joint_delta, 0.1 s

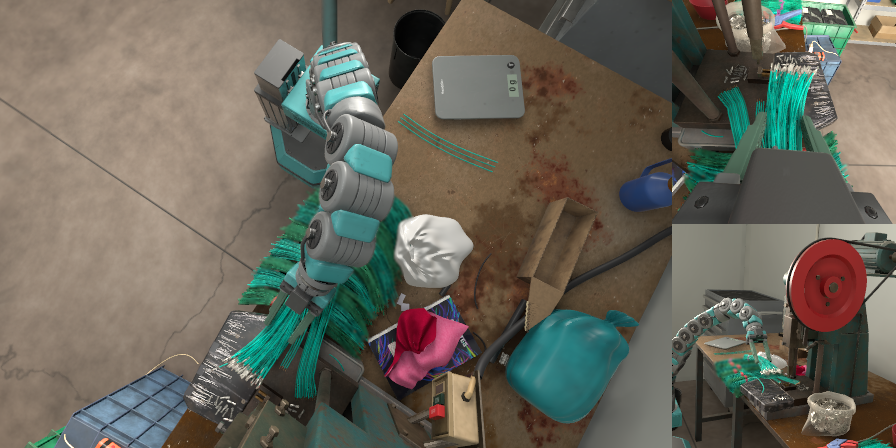R joints 39 10 5 7 -43 26 38, 370 -636 890, -4 -78 -62, -100 5 0, 44. Torso joints 156. Camera 401 -498 1505, -9 13 -99, 84 55 0

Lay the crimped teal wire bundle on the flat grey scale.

R500494496507498499513491
